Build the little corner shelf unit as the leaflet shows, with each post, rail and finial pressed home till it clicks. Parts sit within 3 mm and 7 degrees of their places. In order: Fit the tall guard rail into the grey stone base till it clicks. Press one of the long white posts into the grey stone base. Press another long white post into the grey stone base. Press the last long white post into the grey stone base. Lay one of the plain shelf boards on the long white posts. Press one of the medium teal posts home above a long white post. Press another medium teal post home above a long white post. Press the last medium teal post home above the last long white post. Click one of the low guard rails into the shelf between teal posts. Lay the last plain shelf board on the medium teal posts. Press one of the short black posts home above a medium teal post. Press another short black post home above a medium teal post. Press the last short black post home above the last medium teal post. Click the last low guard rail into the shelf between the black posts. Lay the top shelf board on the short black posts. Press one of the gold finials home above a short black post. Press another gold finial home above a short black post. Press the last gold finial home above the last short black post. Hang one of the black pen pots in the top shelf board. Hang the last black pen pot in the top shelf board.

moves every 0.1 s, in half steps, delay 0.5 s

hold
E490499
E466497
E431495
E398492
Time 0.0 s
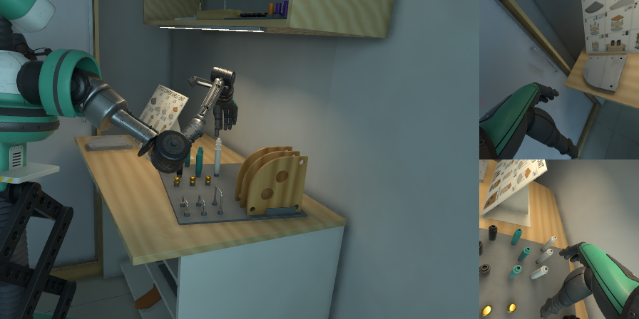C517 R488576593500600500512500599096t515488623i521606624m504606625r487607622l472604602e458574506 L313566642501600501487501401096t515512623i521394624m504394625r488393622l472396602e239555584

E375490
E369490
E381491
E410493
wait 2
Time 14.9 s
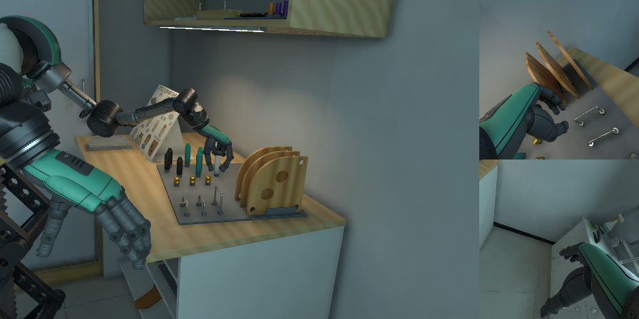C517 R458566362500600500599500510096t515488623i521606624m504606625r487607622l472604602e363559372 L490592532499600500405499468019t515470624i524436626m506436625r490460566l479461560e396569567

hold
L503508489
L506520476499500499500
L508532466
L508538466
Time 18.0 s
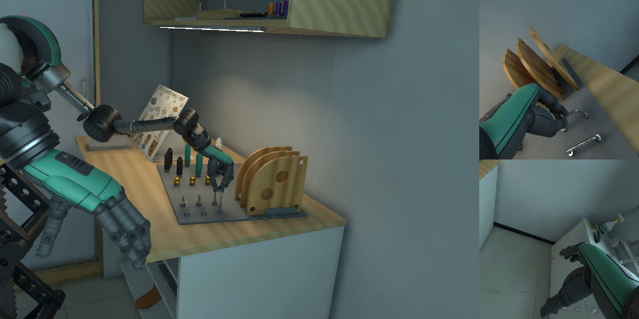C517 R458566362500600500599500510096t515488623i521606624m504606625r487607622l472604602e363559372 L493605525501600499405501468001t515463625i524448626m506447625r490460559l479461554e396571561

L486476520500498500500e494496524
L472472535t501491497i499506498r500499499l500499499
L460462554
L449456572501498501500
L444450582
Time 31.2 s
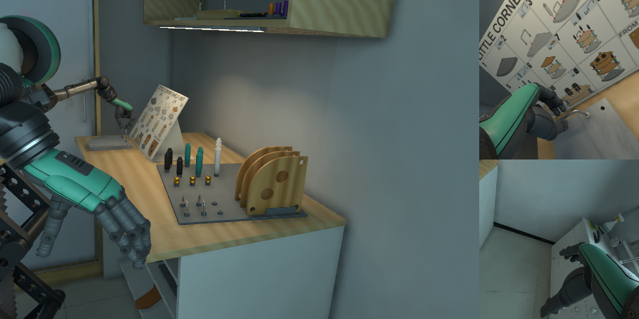C517 R458566362500600500599500510096t515488623i521606624m504606625r487607622l472604602e363559373 L375605692496600507416500446013t515467624i524439625m506439626r490460566l479461560e327562601

hold
Li500505500m500506500
Lt500496500i500505500m500505500
Lt500501500i500505500m500499500
Lt500498500i499501500m500502499
Lt501494498i499502499m500504498r500500499l500499499
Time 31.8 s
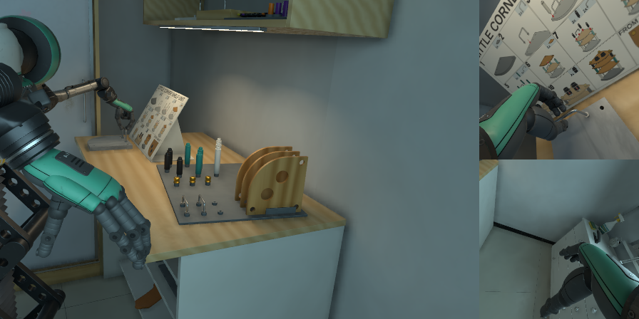C517 R458566362500600500599500510096t515488623i521606624m504606625r487607622l472604602e363559373 L375606692496600507416500446008t515465624i524441626m506442625r490460566l479461560e327562601

Lt501489496i499503498m499506497r500500497l501500497
L500500500t501488495i499505497m499506497
L500498500t501488496i499505498m499507497r500500497l501499497
L500496500r500500497l501499497
L500494500r500500497
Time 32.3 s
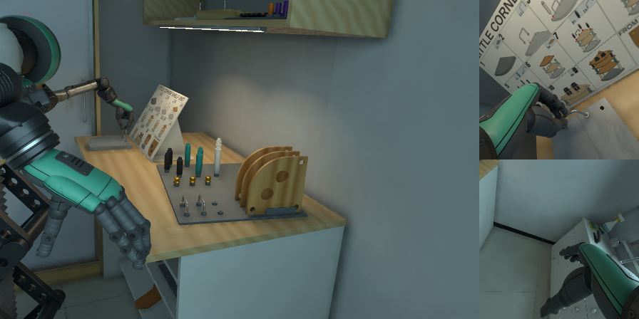C517 R458566362500600500599500510096t515488623i521606624m504606625r487607622l472604602e363559373 L375606692496600507416500446003t515463625i524446626m507445626r490460566l478461560e327562601

Lt501490497r500500497l500500498
Lt501495499i499502499m500503499r500500497l500500498
Lr500499498
Ll500499499
Lr499498500l500499500
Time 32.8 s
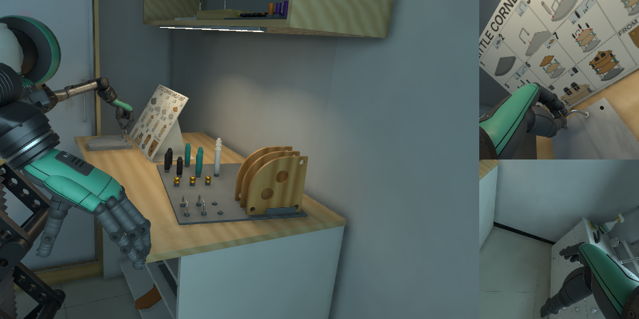C517 R458566362500600500599500510096t515488623i521606624m504606625r487607622l472604602e363559373 L375606692496600507416500446000t515460624i524447625m506447625r490460561l479460555e327562601

Ll500500501
L500500500t501501499i500499500m500499499r500500502
Lt500507501i501493501m500493500r500502503l500500502
Lt500512502i501490501m500489501r500503504l500501506
Lt500511502r500502504
Li500495500r500500502l501501503
L500498500r500500502l501500501
Lr500499501
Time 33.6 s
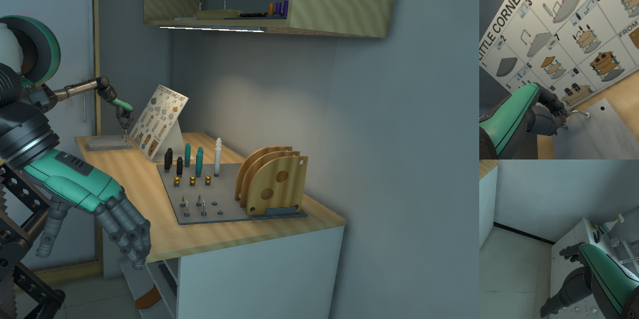C517 R458566362500600500599500510096t515488623i521606624m504606625r487607622l472604602e363559373 L375605692496600507416500446000t515458623i523447625m506447624r490459560l478460554e327561601

Lr500499501
Lr500499501
hold
hold
L500478500t500504499i500495500m500495499r500500501
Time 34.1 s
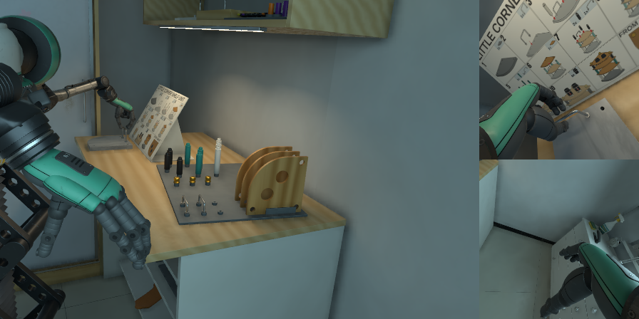C517 R458566362500600500599500510096t515488623i521606624m504606625r487607622l472604602e363559373 L375605692496600507416500446018t515470625i524437625m506437626r490460565l479461559e327561601

L503458492500502500500t500509499i500491500m500491499
L519452464500508500500t500508500m500492500
L534466433497514500500
L546478411497520500500
L550486402497522500500
L555488403497524500500
L561486406496524498500
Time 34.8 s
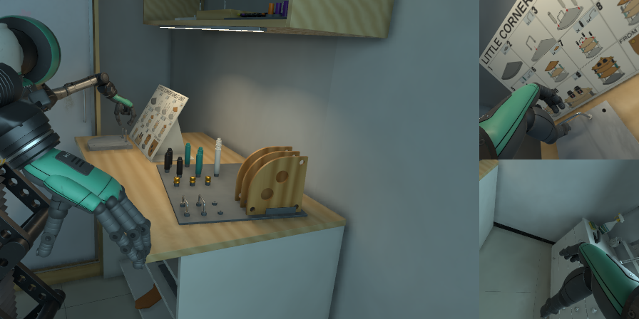C517 R458566362500600500599500510096t515488623i521606624m504606625r487607622l472604602e363559373 L376599690496600508415501447033t515477624i524429625m506429625r490460566l479461559e325561600

L568480410496524498500
L573476416496522498500
L578470422497522500500e512494513
L579468427497524500500
L579468430497524500500
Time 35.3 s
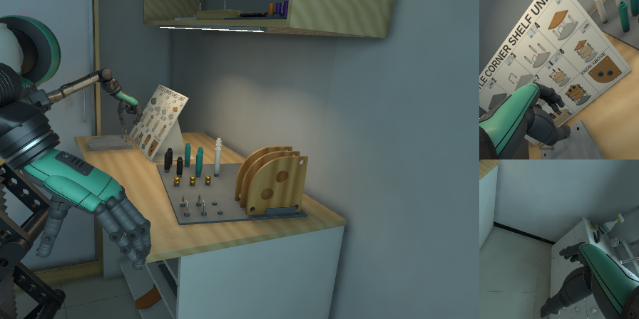C517 R457566362500600500599500510096t515488623i521606624m504606625r487607622l472604602e363559372 L389594667498600507407500464036t515479625i524428625m506428625r490460566l479461559e321567593

L581466431496524498500
L581466431496522498500
L581466431496522498500
L581468431497522500500
L579466432497522500500
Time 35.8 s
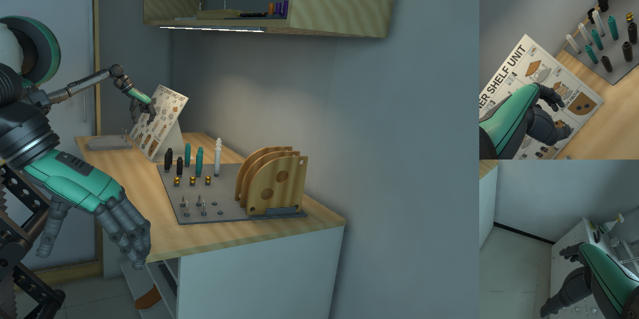C517 R458566362500600500599500510096t515488623i521606624m504606625r487607622l472604602e363559372 L409586648499600506402500483036t515479625i524428625m506428625r490460566l479461559e324566596

L579466432499522499500
L579466432497522497500
L580468434497522497500
L583470437496522498500
L586480440496522498500
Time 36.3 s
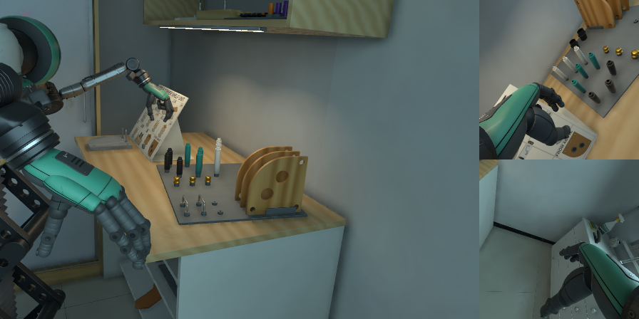C517 R458566362500600500599500510096t515488623i521606624m504606625r487607622l472604602e363559372 L430578631500600504400500502036t515479625i524428625m506428625r490460566l479461559e335561604

L589492447497522497500
L593508454497522497500e590498490
L597520459497522497500
L601534463496520496500
L599544470499518496500
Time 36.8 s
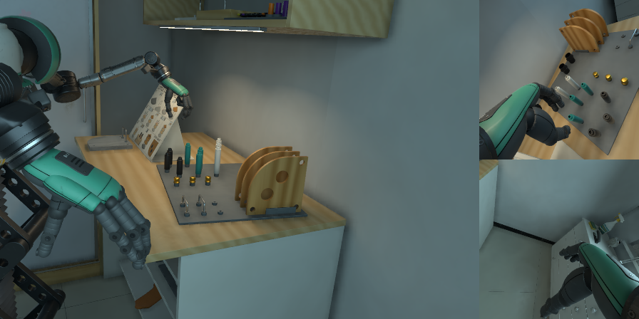C517 R457566362500600499599500510096t515488623i521606624m504606625r487607622l472604602e363559372 L451570614501600502402501522036t515479625i524428625m506428625r490460566l479461559e349549611

L594548473499518496500
L584546477499516496500
L558544484500512497500
L530538492
L509526498
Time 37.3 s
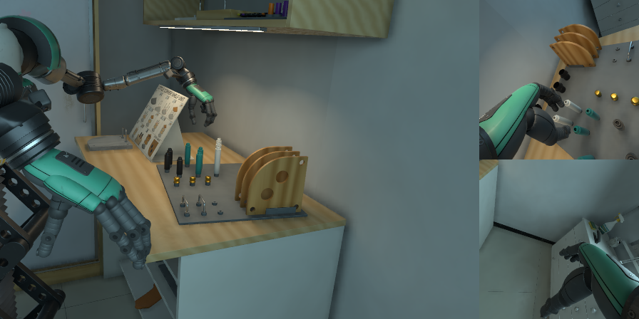C517 R458566362500600499599500510096t515488623i521606624m504606625r487607622l472604602e363559372 L475576603502600499408502540036t515479625i524428625m506428625r490460566l479461559e373551605

hold
hold
hold
hold
L501522499t500498500i500502500m500502500
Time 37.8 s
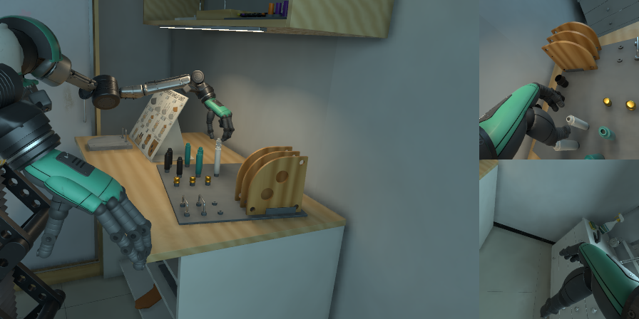C517 R458566362500600500599500510096t515488623i521606624m504606625r487607622l472604602e363559372 L487586599502600499412503548036t515479625i524428625m506428625r490460566l479461559e386552597

L501544499499500499500
L500564497m500501500
L501564499
L500560500
L500546500
L500528500
